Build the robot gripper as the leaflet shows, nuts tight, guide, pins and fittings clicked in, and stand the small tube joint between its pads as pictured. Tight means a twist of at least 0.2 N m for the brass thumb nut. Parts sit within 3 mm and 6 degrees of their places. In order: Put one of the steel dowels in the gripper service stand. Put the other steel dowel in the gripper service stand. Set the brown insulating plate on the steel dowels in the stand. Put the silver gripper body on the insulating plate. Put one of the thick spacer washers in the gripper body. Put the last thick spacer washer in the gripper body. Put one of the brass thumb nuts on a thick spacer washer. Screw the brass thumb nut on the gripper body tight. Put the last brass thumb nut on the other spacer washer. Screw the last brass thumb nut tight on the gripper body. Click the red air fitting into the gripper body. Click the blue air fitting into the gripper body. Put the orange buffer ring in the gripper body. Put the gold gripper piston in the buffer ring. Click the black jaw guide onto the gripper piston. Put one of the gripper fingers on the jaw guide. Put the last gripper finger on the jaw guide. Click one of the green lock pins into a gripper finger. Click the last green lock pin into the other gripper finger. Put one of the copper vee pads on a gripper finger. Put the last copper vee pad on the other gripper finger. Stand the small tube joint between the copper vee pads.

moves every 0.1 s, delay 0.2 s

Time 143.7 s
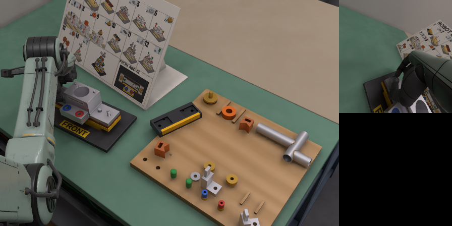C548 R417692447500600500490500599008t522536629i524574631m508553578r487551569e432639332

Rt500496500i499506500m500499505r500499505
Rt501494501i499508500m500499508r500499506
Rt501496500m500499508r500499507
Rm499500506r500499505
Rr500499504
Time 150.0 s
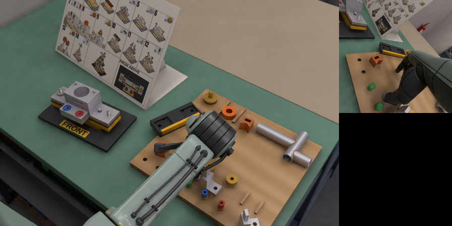C548 R508698394500600500505500600048t520510649i519602650m508552589r487548580e451647303

R500502512
R500502515
R500502516t500504499
R500501516
R501501515t501505500
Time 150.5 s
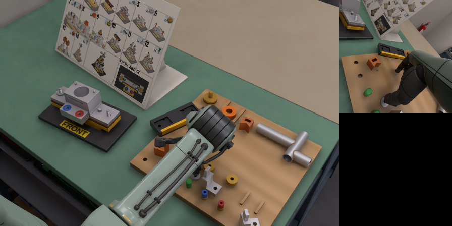C548 R508698399500600500505500600050t519508649i519602650m508552589r487548580e453646306

R501501516
R500501514
R500501509
Rt501504500
R500497501
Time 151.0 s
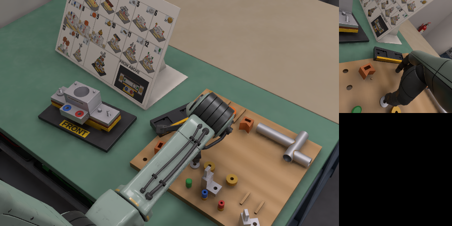C548 R508698407500600500505500600048t519510648i519602650m508552589r487548580e456645311

R500494499
R500491494t500500501
R499491490t499498500
R499495492
R500498497
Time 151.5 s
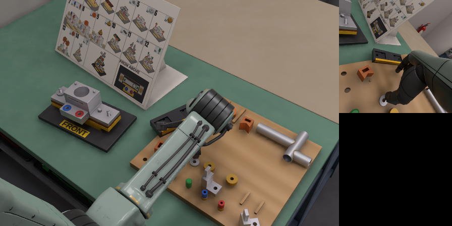C548 R508695407500600500505500600045t520513649i519602650m508552589r487548580e456645311

Rt500499500
hold
R500500500t500500499i500498497
R499500497500499500500t500504494i500494491
R499500494500498500500t501509486i501492486
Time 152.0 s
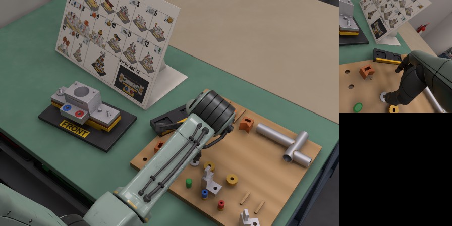C548 R508694405500600500505500600047t519511648i519602650m508552589r487548580e455645309

R500500493t502510482i502492485
R500501493499499500500t502509487i502492490
R500501493499498500500
R500501493t501504498i501497499
R500501493500499500500t500501499i500496500
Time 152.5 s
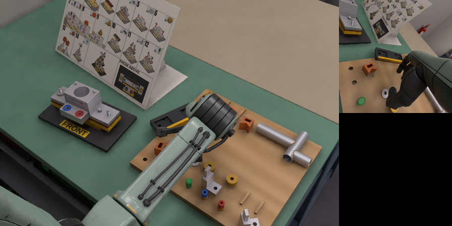C548 R508694402500600500503500600029t522523631i522589631m508552589r487548580e455646308

R500500493500498500500
R500500493t500502500i500497500
R500500493500499500500t500501500
R500501493500499500500t501507499i501494498m500500498r500500498
R500502494500498500500t500502500i500500499m500500501r499500500
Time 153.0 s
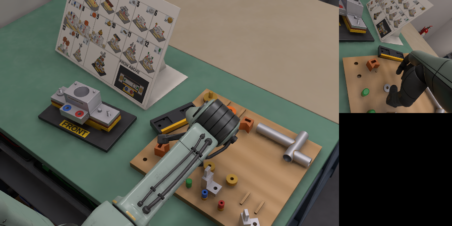C548 R508694398500600500500500600022t522526629i523583631m508552589r487548580e454646306

R500505495t500503499i500497499m501500500r500500499
R500508496t500499501i500503501m500500501r500500501
R499511497
R499511499
R500507500
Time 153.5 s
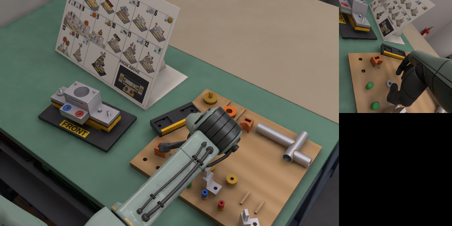C548 R508697395500600500498500600016t522531628i523581630m508552589r486548579e453647304

hold
hold
hold
R499505499
R498510499500499501500
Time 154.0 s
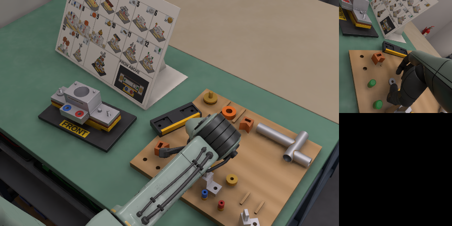C548 R508700395500600500498500600018t522530629i523583630m508552589r486548580e452647304

R498511499
R500508500
hold
hold
Rt500502499i500499500
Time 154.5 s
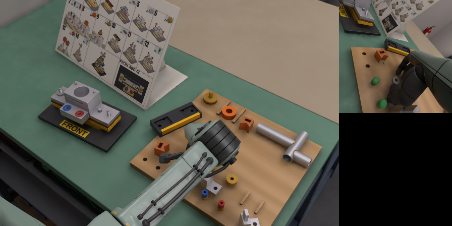C548 R507704394499600500497500600018t522530629i523583630m508552589r486548580e452647304

Rt500505499i500495500
Rt500505500
Ri500495500
Ri501495500
Rt500501500i501495500
Rt500502500i501495500
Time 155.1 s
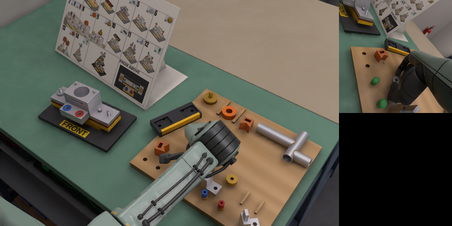C548 R507704394499600500497500600011t522535629i523578630m508552589r486548580e452647304

Rt500503500i500495500
Rt500500499i500499499
Rt500502498i500497498m500500498r500500497
Rm500500496r500500496
Rt500504499i500496499
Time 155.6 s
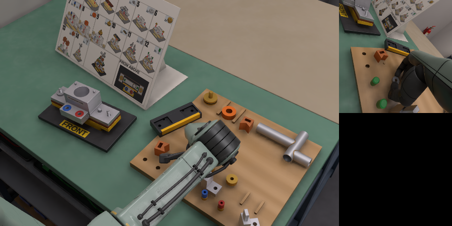C548 R507704394499600500497500600008t522536629i524573631m508552589r486548580e452647304

Rm500500496r500500497
R500501500t500503499i501496498m500500496r500500497
Rm500500496r500500497
Rm500500496r500501497
R500498500
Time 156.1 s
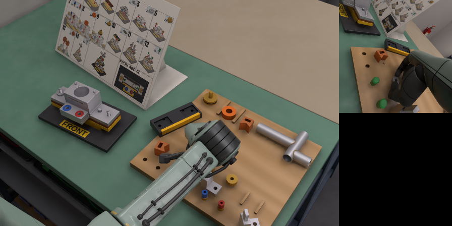C548 R507704394499600500497500600007t522536628i524573631m508552583r487548574e452647304

R500496500m500501497r500501497
R500493500
R500490500
R497484501
R493479504
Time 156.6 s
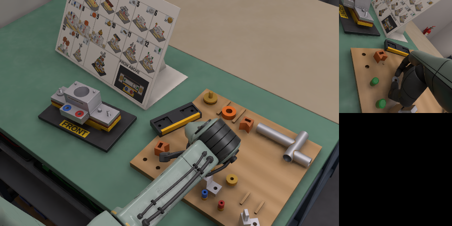C548 R507702394500600500497500600008t522536629i524573630m508553578r486550570e452647304

R482477511500501500500
R471476517
R463480521500501500500
R459485523500501500500
R458488524500501500500
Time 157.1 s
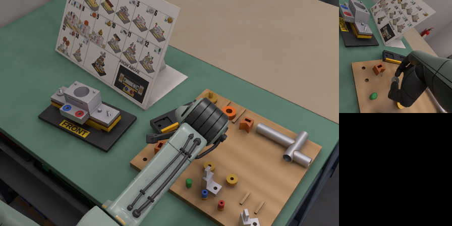C548 R500691399500600500498500600008t522536629i524573630m508553578r486550569e450647304

R458489524
R457490524500501501500
R457490525
R457490525500501500500
R458492524
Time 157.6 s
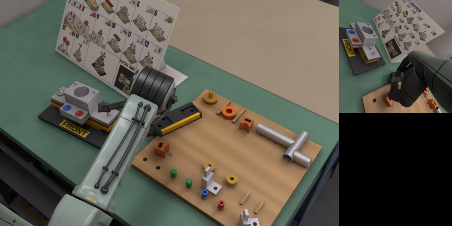C548 R477684412500600500500500600008t522536629i524573630m508553578r486550569e445647307

R462497521501501501500
R468504518501501501500
R479511512
R490515506
R497511502
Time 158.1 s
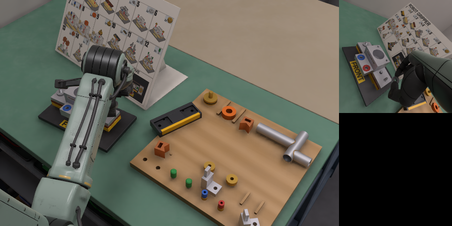C548 R456682425500600500502500600008t522536629i524573630m508553578r486550569e441646313

hold
R500500499
hold
hold
R499502499
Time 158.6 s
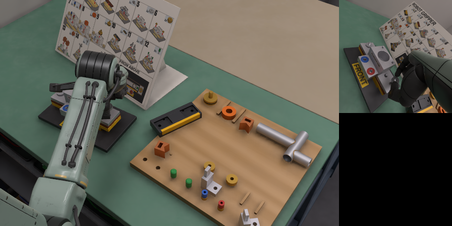C548 R453686426500600500502500600008t522536629i524573630m508553578r486550569e441646313

R498503498
R499503498
R500503499
R500504499
R500504500
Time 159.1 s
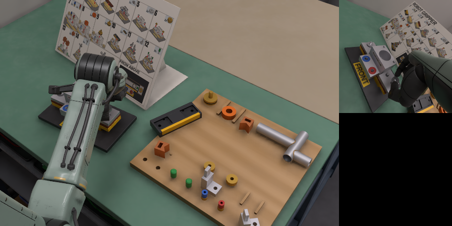C548 R452687426500600500502500600008t522536629i524573630m508553578r486550569e440646312

hold
hold
hold
R499505500
R499509500
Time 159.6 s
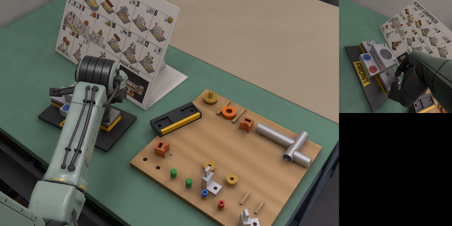C548 R452689426500600500502500600008t522536629i524573630m508553578r486550569e440646312

R499507499
R500504499t500502500i500497499r500501500
Rt500501500i500499500
Rt500499500i500501500r500499500
Rr500499500
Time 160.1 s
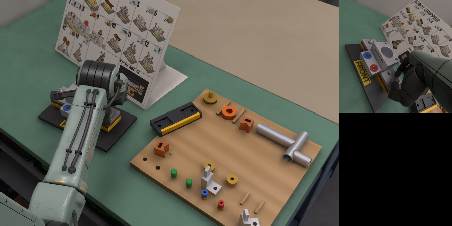C548 R452691426500600500502500600008t522536629i524573630m508553578r486550569e440646312

Rt500498500i500501500
Rt500498500i500501500
Rt500496500i499506500m500499505r500499504
Rt500494501i499508500m500500507r500499507
Rt500496500m500499508r500499507
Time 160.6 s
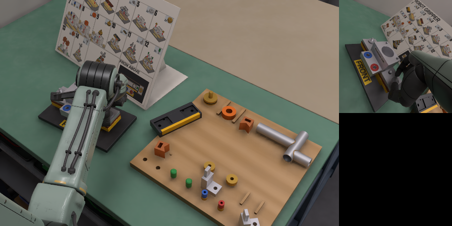C548 R452692426500600500502500600010t522535629i524575631m508553578r486549569e440647312

Rm500500506r500500505
Rm500500504r500500503
Rr500500502
Rm500500501
Rm500500501r500500501
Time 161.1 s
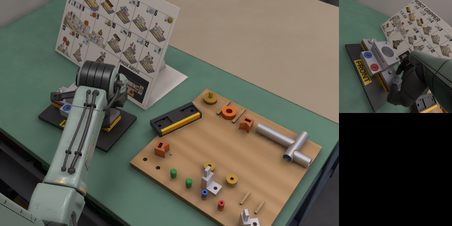C548 R452692426500600500502500600018t522530629i523583631m508552588r487548578e440647312

hold
R500498500
R500490500
R500480500
R500473500
R500470500
R500472501
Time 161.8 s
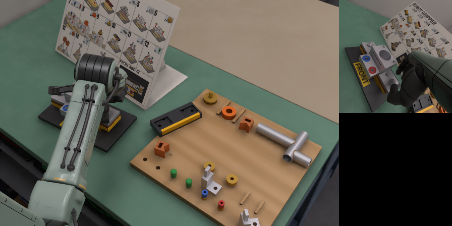C548 R452686426500600500502500600019t522530629i523583631m508552589r487548580e440646312

R500476501
R500486500
hold
R500500500
hold
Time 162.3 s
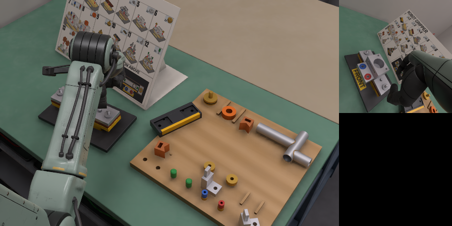C548 R452674426500600500502500600019t522530629i523583631m508552589r487548580e441645315

hold
Rt501498505i500504507m500500505
Rt501486515i501517516m499502524
Rt502474520i501532518m498526549
Rt499469514i506531510m500564551
Rt497473503i507522501m501561531
Ri506509499m502544509
Rt498491498i503504499m501519500
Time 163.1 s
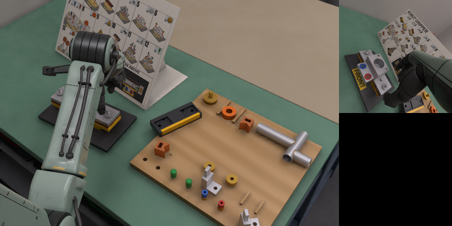C548 R452674426500600500502500600075t523504649i525616651m506580641r487548580e441645316

hold
hold
hold
R506497496t500502501i500499500m500498500
R514495492t500505501i500496499m500494500
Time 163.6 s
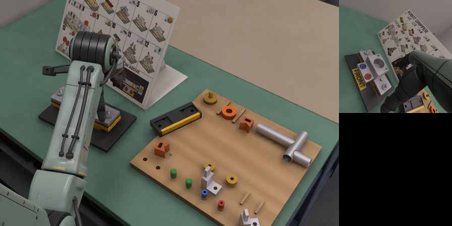C548 R452674426500600500502500600115t520486647i531622650m508626650r487548580e441645316

R524497486t500508501i500494499m500491500
R531500481t500511501i500493499m500490500
R536501479t500510500i500492499m500490500
R538502479t500507500i500490500m500489500
R538503478t500504498i500490500m500489500
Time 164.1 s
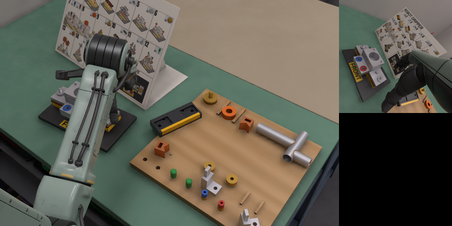C548 R462673420500600500502500600102t520494648i530614650m508616650r487548580e443646312

R538504478t500503498i500490500m500489500
R538504479t500506500i500490500m500490500
R538503478t500509500i500489500m500490500
R538503478t500510500i500489500m500489500
R538504478t500511500i500495500m500490500
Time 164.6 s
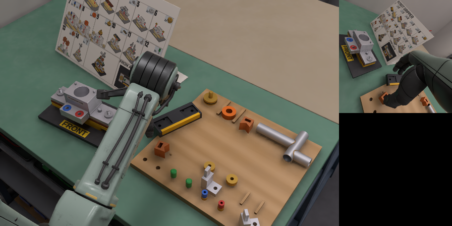C548 R483674408499600501502499600074t520505648i530598650m508599650r487548580e447647307

R538503479t500511500i500496500m500496500
R538503478t500511500i500497500m500497500
R538504478t499500500i500498500
R538505478t500503500i500496500m500496500r500501497
R536510480t500501500i500499500m501499500r500501500
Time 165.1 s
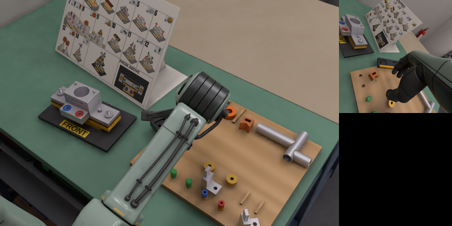C548 R503676395499600501502499600046t520522649i530587650m508587650r487548580e452647305

R534517481t500505500r500500501
R531523482i500499500m500499500r500499501
R527526484t500501500i500501500m500501500r500499501
R520525488t500501500
R514520492
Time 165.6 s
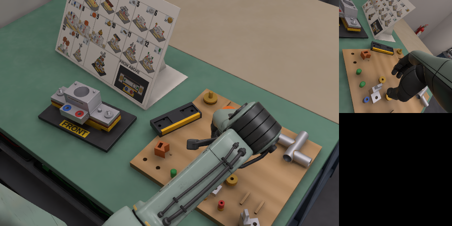C548 R523684384499600500502500600040t520525649i530585650m508585650r487549580e459645304

R507511496
hold
R499500500
hold
R499501500
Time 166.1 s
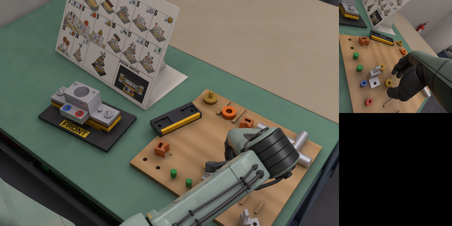C548 R530692380499600500502500600041t520526649i530586650m508586650r487548580e462645304

R496505499
R493510498500501499500
R494513499
R497512499
R500508499
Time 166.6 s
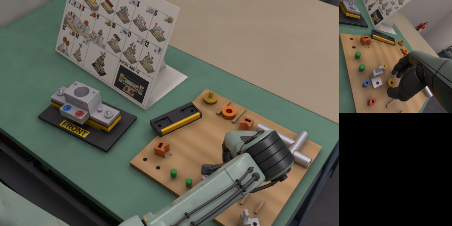C548 R528695379500600500503500600041t520526649i530586650m508586650r487548580e460645303

hold
hold
Rt500502500i500499500m500498500
Rt500505500i500495500m500495500
Rt500505500
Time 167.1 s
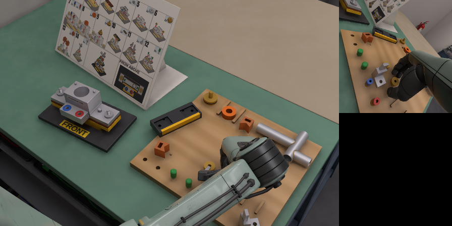C548 R527698379500600500503500600041t520526649i530586650m508586650r487548580e459646302

Rt500505500i500495500m500495500
Rt500504500i500495500m500495500
Rt500504500i500495500m500495500
Rt500504500i500495500m500495500
Rt500504500i500495500m500495500
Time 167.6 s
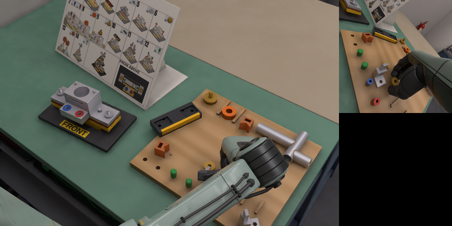C548 R527698379501600500503500600027t520533649i530579650m508579650r487548580e459646302

Rt499499500i500495500m500500499
Ri500495500m500501500
Ri500495500
Ri500497500
Rt501508499i500498499m500497499r500501499
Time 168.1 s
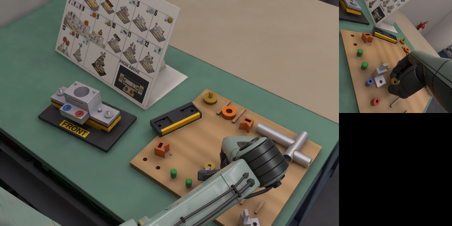C548 R527698379501600500503500600021t520534649i530571650m508577650r487548580e459646302

Rt501512497i499497498m499495498r500500496
hold
Rt501510497i499495498m500495498r500500496
Rt501511497i499494498m500494497r500500497
Rt501512497r500500497
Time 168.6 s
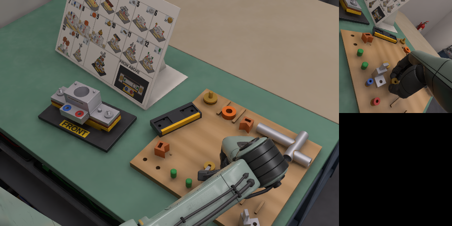C548 R527698379501600500503500600017t520537648i530570650m508576650r487548577e459646302

Ri499494498r500501497
Rr500501497
R500497500m500494498r500501497
R500494501
R500492500r500501497
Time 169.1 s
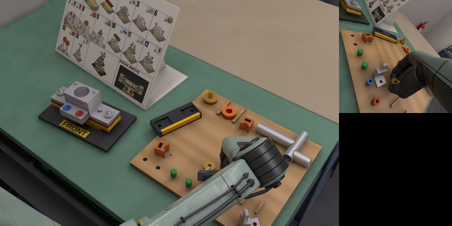C548 R527698379501600500503500600017t520537648i530570650m508576649r487549572e459646302

R499489500
R494481503500499500500
R487474508t500512497r500502499
R479468513500499500500
R470466518500498500500t501514497i499493498m499493498
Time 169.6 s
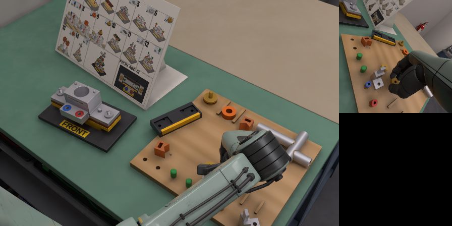C548 R526692380501600500503500600017t520537648i531570649m508576649r486550568e459646302

R462473522500497500500t501516496m499492497
R458483525500497501500t502517494i498492497m500491496
R456490527500497501500t502517495
R455493527500497501500t502518495i498490497m500489496
R454494527500496501500i499491497
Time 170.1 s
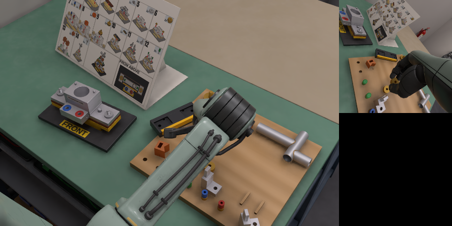C548 R509678390501600500499500600016t519538648i531569650m508576650r486552567e454646304

R454494527500496500500
R455494527501497500500
R455494527501497501500
R454494527501497501500
R454494527501497501500
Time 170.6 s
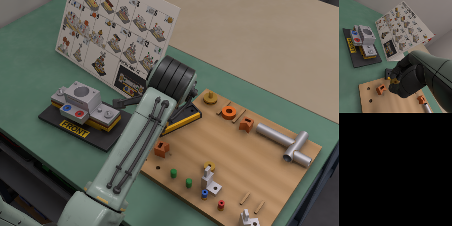C548 R484674405501600500493501600016t519537649i531568649m508575650r486552567e448647307

R454495527500497501500
R455494527500497500500
R455494527501496500500
R455495527501496501500
R455496527501497501500
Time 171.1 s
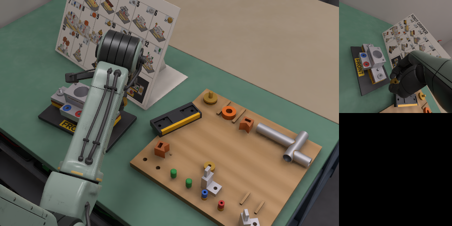C548 R459671421501600499487501599016t519537649i531568649m508575650r486552567e444645315

R454496527501497500500
R454498527500497500500
R455501526500497501500
R460510524501497501500
R465518521501497500500
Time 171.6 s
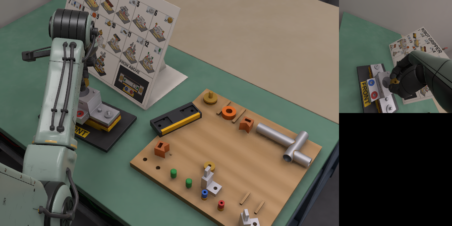C548 R434669436501600499481501598016t519537649i531568649m508575650r486552567e438641327

R474524515
R484526510
R493518505
hold
hold
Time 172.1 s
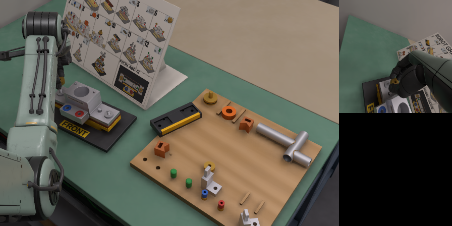C548 R417679447501600499477501597016t519537649i531568649m508575650r486552567e433638335

Rt502514496i499495498m499492497
hold
hold
R500502499t501514496
R500504498
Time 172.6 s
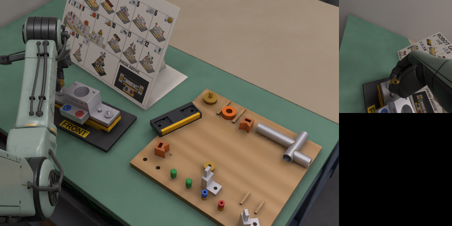C548 R416681447501600500477500597016t520537649i531569649m508575650r486552567e433638334

R499505498
R500504499
R500504500
R500504500
hold
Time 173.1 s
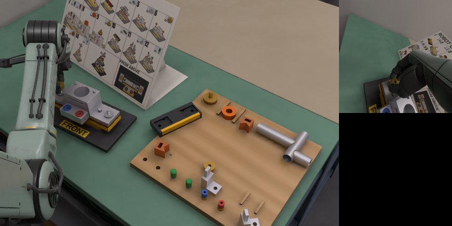C548 R416683447501600500477500597016t520537649i531569649m508575650r486552567e433638334

hold
hold
R500501500
R500503500
R500502500500506500500
R501501500500513500500t500515496i498494498
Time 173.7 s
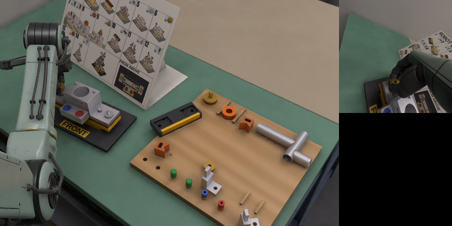C548 R416684447501600500477500597016t520537649i531569649m508575650r486552567e433638333

R501501500500516500500t500514496
R501501500500516500500t501515496m500492497
R501501500500516500500t501517495i499493498m500491497
R501500500500516500500t501518494i499492497m500490496
R501501500500516499500t501519494i498491497
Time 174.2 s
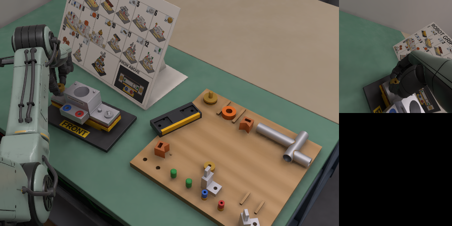C548 R416684447500600500499500600016t519537649i530569649m508575650r486552567e430639332

R501501500500516499500i498491497
R501500499500516500500
R501501499500516500500
R501501499500516500500
R501501499499514500500t501514496i499493498m500492497
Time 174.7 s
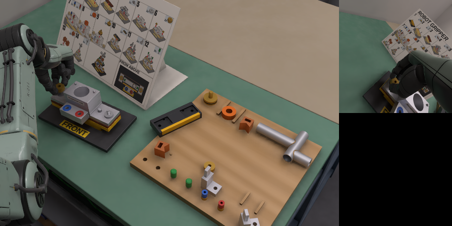C548 R416684447500600500529500596016t519538648i531569650m508576650r486552567e427639333

R501501499499509499500t500505499i500498499m500497499
Rt500499500i499500500m499500500
Ri499501500m500501500
Rt500499500i500501500
Ri500501500m500501500
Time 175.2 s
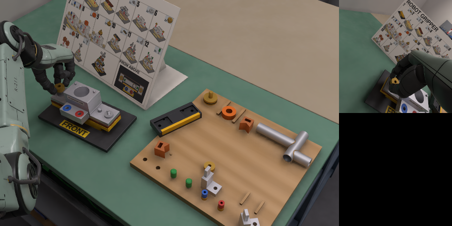C548 R416684447501600500548499588018t519536649i531570650m508577650r486552567e424637335

Rt500497500i500503500m500503500
Rt500493500i500509500m500507500r500498503
Rt500491500i500516499m500509500r500497507
Rm500506500r500497508
R500499500t500497500i500506500m500501500r500499507
